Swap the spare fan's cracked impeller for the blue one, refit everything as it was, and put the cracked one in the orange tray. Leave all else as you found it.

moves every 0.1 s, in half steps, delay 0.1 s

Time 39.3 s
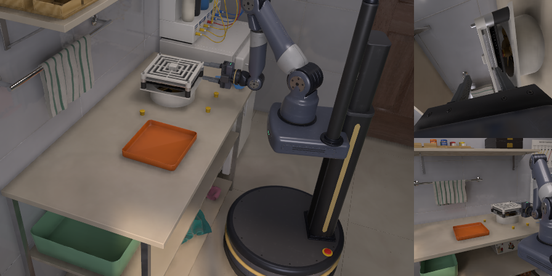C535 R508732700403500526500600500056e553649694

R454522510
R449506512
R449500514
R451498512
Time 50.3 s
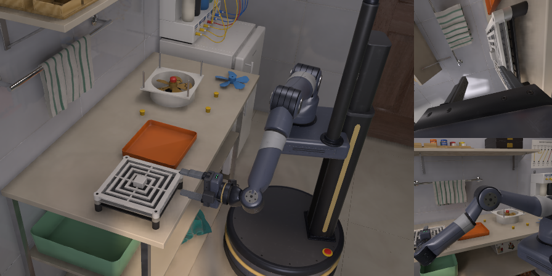C535 R493737523406504532504600498076e575684566

R498464504510482502500
R495434512520464503468
R490430539526456499500
R489456563530456493500
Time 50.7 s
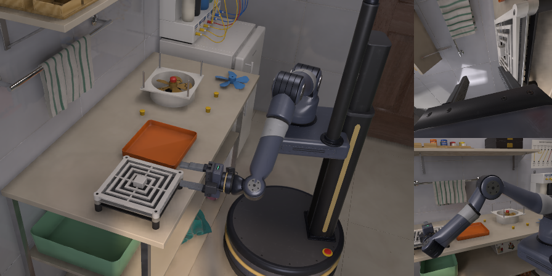C535 R492728525401500516502600509065e575674570

R488474581531456486500
R486488593529456483500
R489494601525460479500
R489496603521466477500
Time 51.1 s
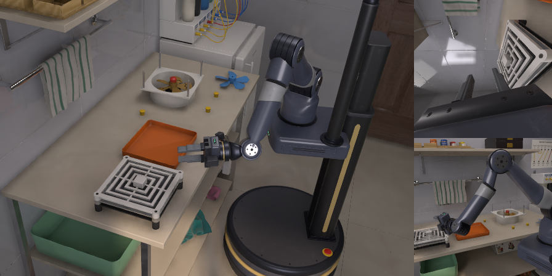C535 R489724542402510484505595532044e572649587

R489496605519470475500
R491496605517476475500
R491494607517480477500
R489494607517482479500
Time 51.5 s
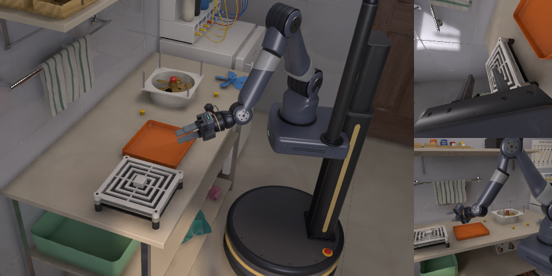C535 R487723565411531467513588547044e570633609

R489494609519486479500
R489494609521488481500
R489494613523494481500
R490494615523502481500
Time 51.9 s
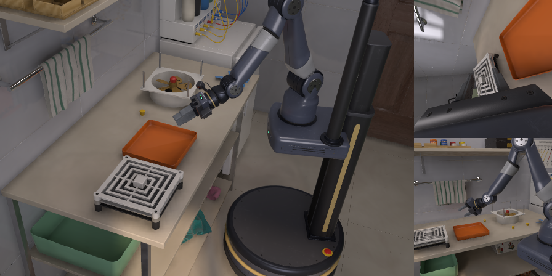C535 R485722588420548465520577561044e573625628

R490492615517512477500
R488492615511520475500
R488492615509524476500
R488494615507524476500
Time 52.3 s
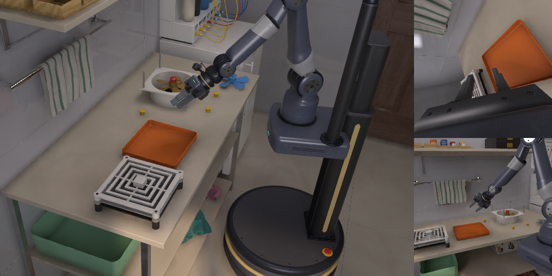C535 R482721616428567482542563566044e580620641

R488492617503526474500
R488492617501528474500
R490492617499532474500
R489494613495536474500
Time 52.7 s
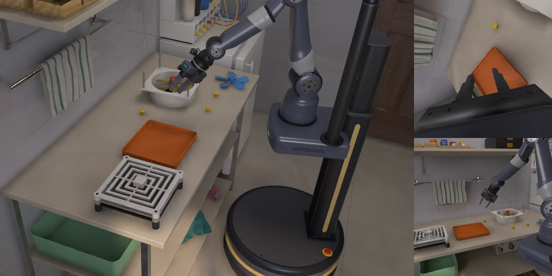C535 R480719638438579494563553557044e580619646

R489494613491540474500
R491492611491540474500
R491492609491540474500
R491492611489540475500
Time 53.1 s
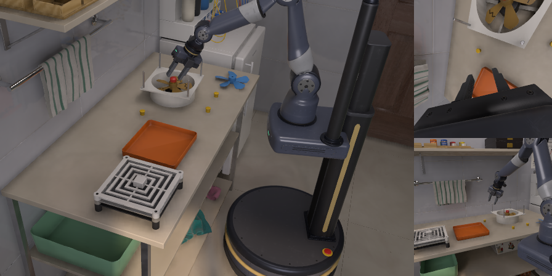C535 R478718666457590505587540529044e574622653

R491496611489538475500
R491500611489538475500
R493514604489538475500
R495528602489538473500
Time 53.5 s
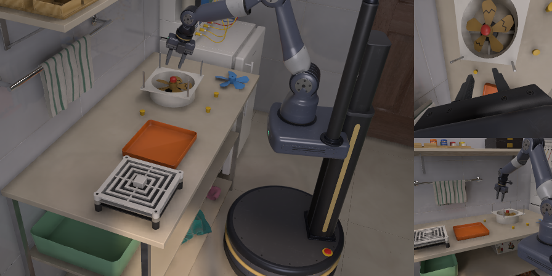C535 R476718689477597506597523499044e563628662

R497546596486534469500
R498558586487532471500
R499564560491522480500
R500560536498510490500
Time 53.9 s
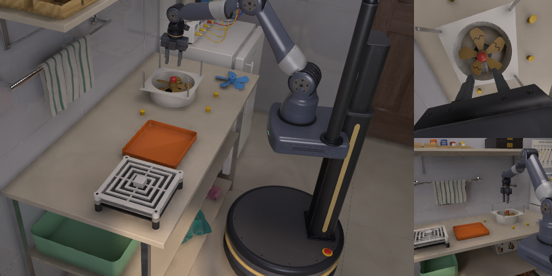C535 R475728706497600501597503476044e551639672

R501550516500502496500
R502534504
R502522498500500500500
R502516498
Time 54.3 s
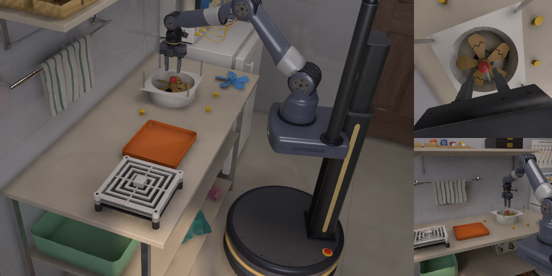C535 R475738709500600500597500474044e546646677

R502510500
R502504500
hold
hold
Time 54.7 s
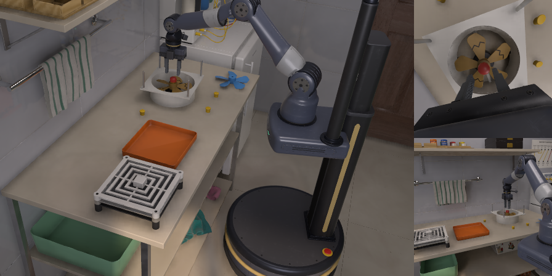C535 R475740709500600500597500474044e545647677

hold
hold
R504498498
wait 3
R504520502
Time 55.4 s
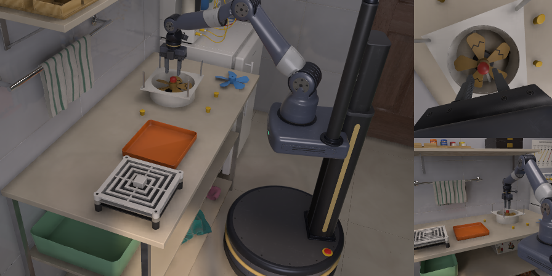C535 R475740709500600500597500474044e545647677

R506542502
R506544502
R504530502
R502514500
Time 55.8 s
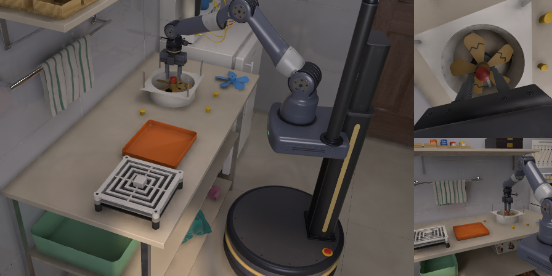C535 R476748709500600500597500474044e543650678

hold
hold
R502498500500500500460
R502498500500500500460
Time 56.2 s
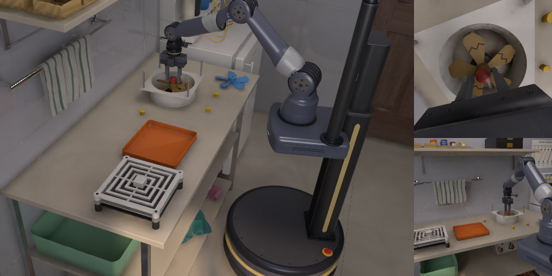C535 R476749709500600500597500474044e543650678

R502500500500500500460
hold
hold
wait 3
R502498500500458502500
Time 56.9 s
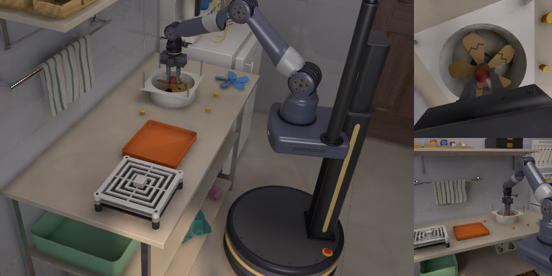C535 R476749709500600500597499474031e543650678

R502498500500414502500
R502498500500394502500
R500498500500392502500
R500500500500394502500
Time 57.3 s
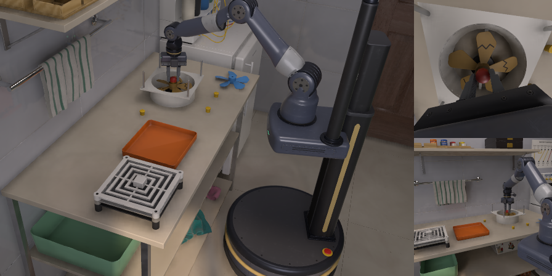C535 R476749709501600500597499524031e543650678

R500500500498396502500
R500500500498394504500
R500500500498394504500
R500500500498394502500
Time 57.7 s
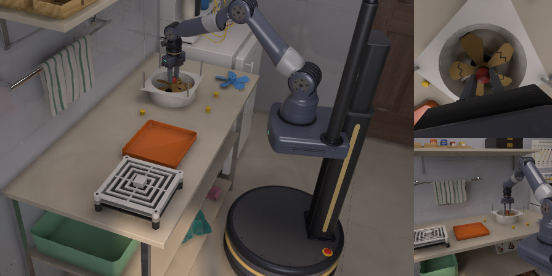C535 R476749709501600500552499586031e543650678

R500500500498392502500
R500500500498394502500
R500500500498394502500
R500500500498394502500
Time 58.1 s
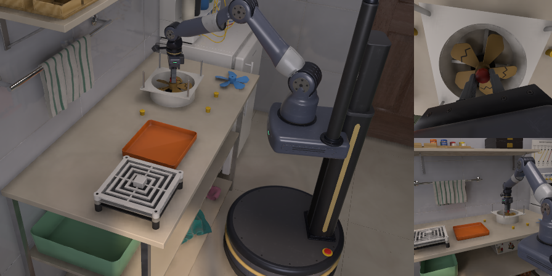C535 R476749709500600501476499597031e543650678

R500500498498394500500
R500500498498394500500
R500500498498394500500
R500500498498396500500
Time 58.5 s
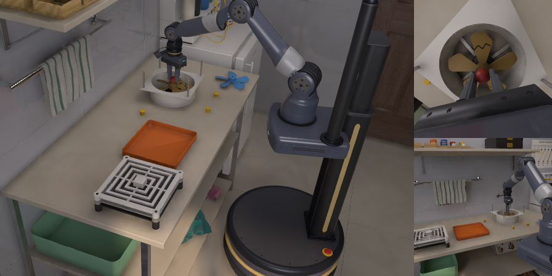C535 R476749710500600501410500543031e543650678

R500500498498394500500
R502500498498394500500
R502500498498396502500
R502500498498394502500
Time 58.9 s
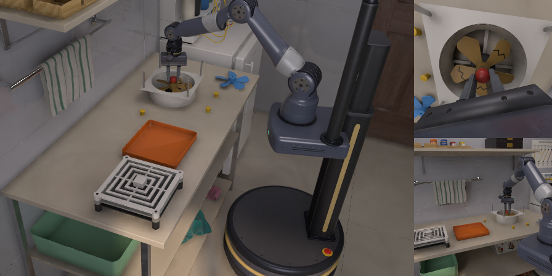C535 R476749710500600501403500476031e543650678

R502500498498400502511
R502500498498436500500
hold
hold
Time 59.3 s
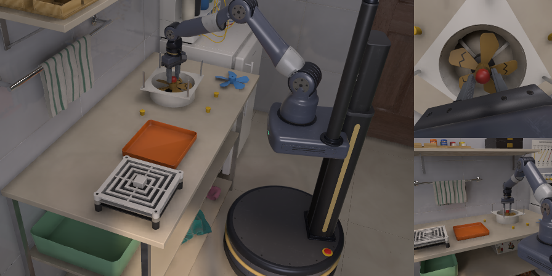C535 R476749709501600500438501422042e543650678

hold
R502498500500500502500
hold
hold
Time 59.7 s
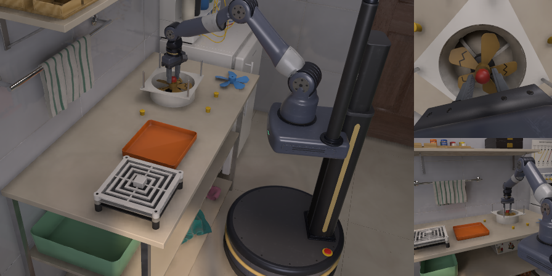C535 R476749709500600500439500421042e543650678

hold
R502498500500546500500
R502498500500592498500
R502498500500612498500
R502500500500612500500
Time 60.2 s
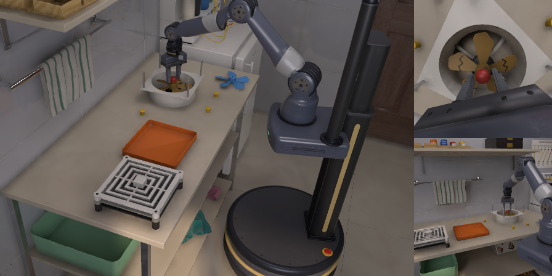C535 R476749709500600500411500454042e543650678

R502498500500612500500
R502498500500610498500
R502498500500610498500
R502500500500614498500
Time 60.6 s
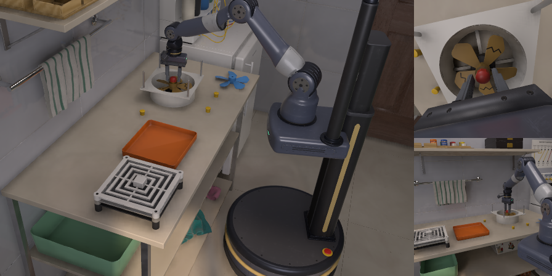C535 R476749709500600500403500524042e543650678

R502498500500612500500
R502498500502612500500
R502498500500612498500
R500498500500610498500
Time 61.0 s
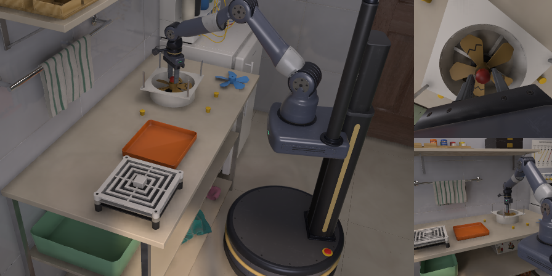C535 R476749709500600500454500589042e543650678

R502498500500612500500
R502498498500612500500
R502498500500610500500
R502500500500612498500
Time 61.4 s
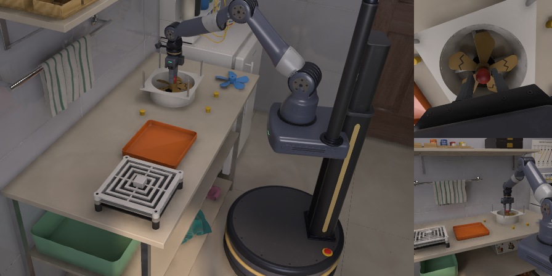C535 R476749709500600500534500594042e543650678

R502498500500612498500
R502498500500612500500
R502498500500612500500
R502498500500614500500
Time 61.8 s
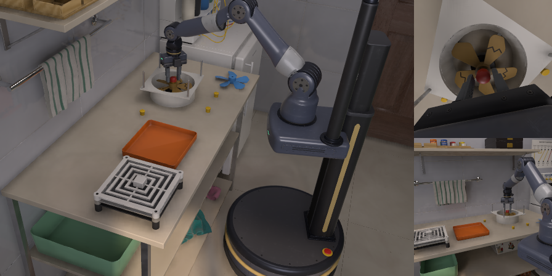C535 R476749709500600500592500539042e543650678

R502498500500610498500
R502498500500612498500
R502500500500612500500
R502498500502612500500
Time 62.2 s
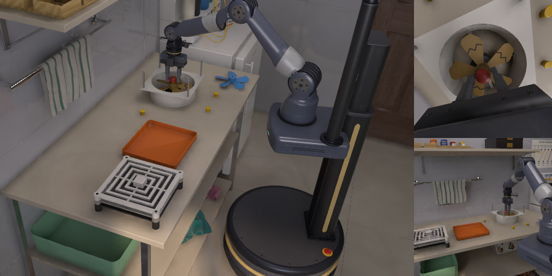C535 R476749709500600500591499458042e543650679

R502498500500612500500
R500498498500612500500
R502498500500612498500
R502498500500604498500
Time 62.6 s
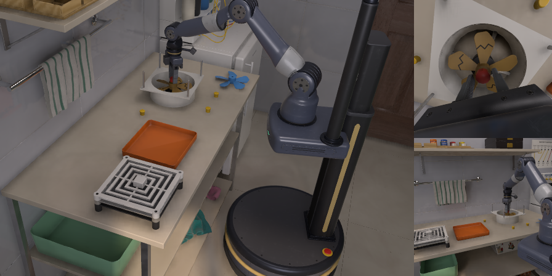C535 R476749709500600500529500404042e543650678

R502500500500568500500
hold
R502498500
R502498500500500500460
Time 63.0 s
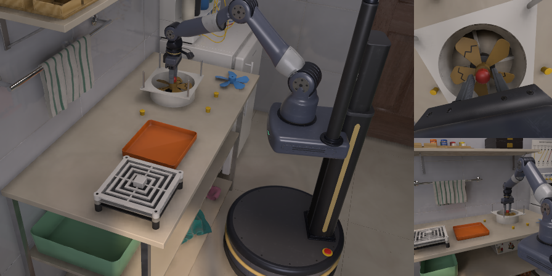C535 R476749709500600500480500402042e543650678

R502498500500500500460
R502498500500500500460
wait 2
R502498500500500500462
hold
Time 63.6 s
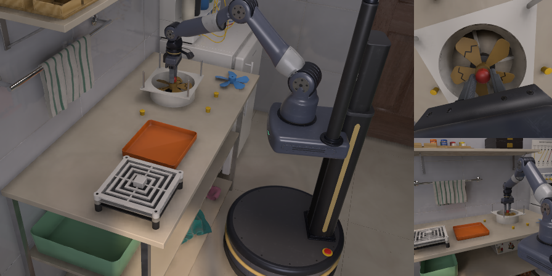C535 R476749709500600500480500402031e543650678

hold
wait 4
R502498500500454500500
R502498500500406502500
R502498500500390502500
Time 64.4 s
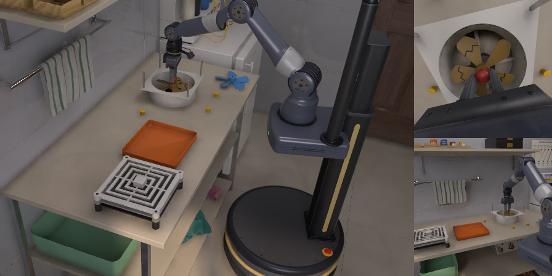C535 R476749709500600500493500400030e543650678

R502498500500388502500
R502498500500390502500
R502498500500388502500
R502498500500388502500
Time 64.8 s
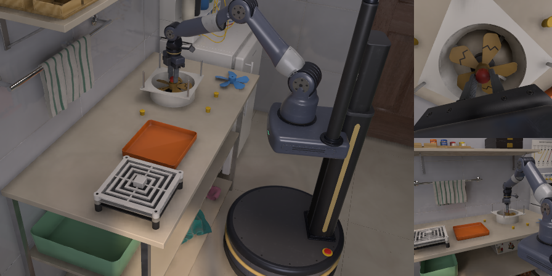C535 R476749709500600500568500427030e543650678

R502498500500388502500
R502498500500390502500
R502498500498388502500
R500500500498386502500
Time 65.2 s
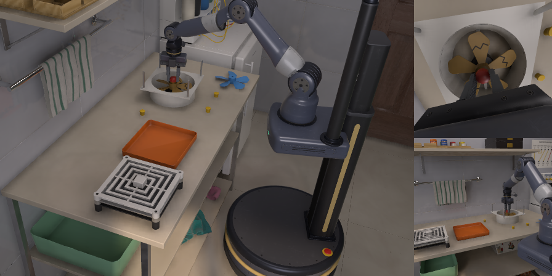C535 R476749709501600500600499501030e543650678

R500500500498386502500
R500500500498388504500
R500500500498388504500
R500500500498388502500
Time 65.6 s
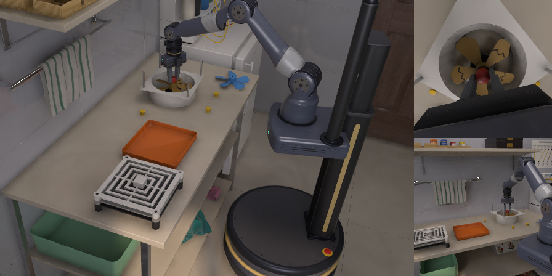C535 R476749709501600501559499581030e543650678

R500500500498386502500
R500500500498388502500
R500500500498388502500
R500500500498390502500
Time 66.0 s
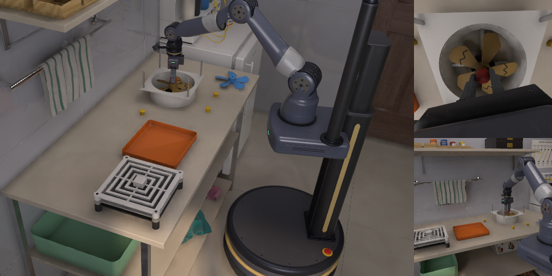C535 R476749709500600501488499599030e543650678

R500500500498386500500
R500500498498388500500
R500500498498390500500
R500500498498388500500
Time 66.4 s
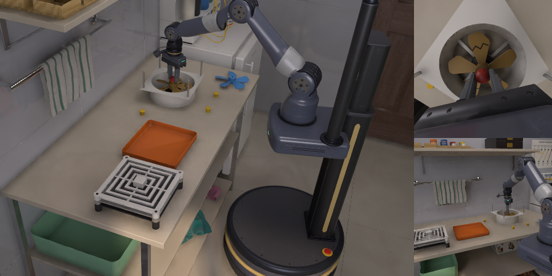C535 R476749710500600501419500559030e543650678

R500500498498386500500
R500500498498388500500
R502500498498388502500
R502500498498386502500
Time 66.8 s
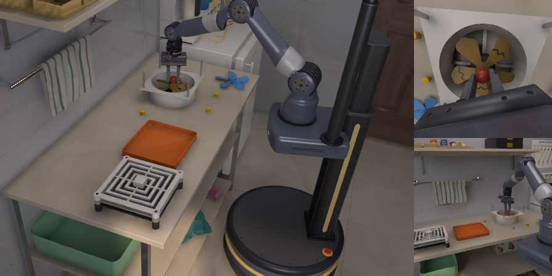C535 R476749710500600500402500480030e543650678

R502500498498396502512
R502500498498434502500
R502500500498474502500
hold
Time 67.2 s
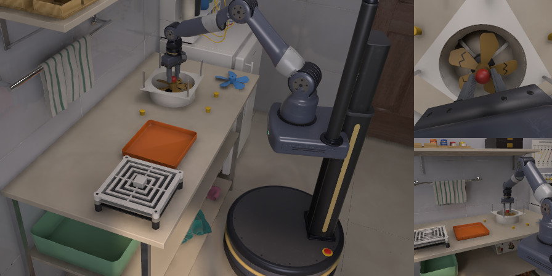C535 R476749709500600500438500422042e543650678

R502498500500500500500
hold
hold
hold
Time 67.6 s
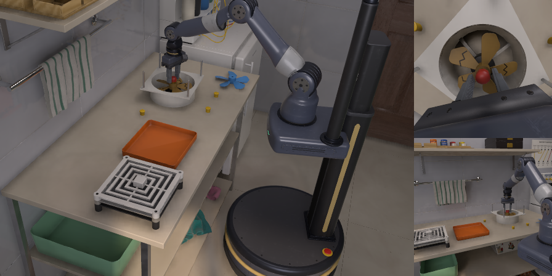C535 R476749709500600500439500420042e543650678

R502498500500546500500
R502498500500594500500
R502498500500612500500
R502498500500612498500
